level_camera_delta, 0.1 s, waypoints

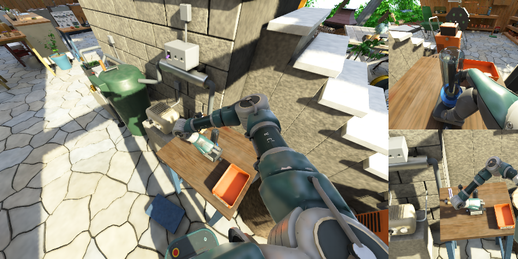R 101 605 411, 42 82 38, 68 -1 -74, 73, tips 15 3 125, 24 91 126, 6 91 126, -10 40 66, -22 39 59. Base. Camera 688, 0 75 66, 100 0 0

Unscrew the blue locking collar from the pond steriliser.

R501500500499540500501t500499500i500501500m500500500r500500500l500500500 B500500500
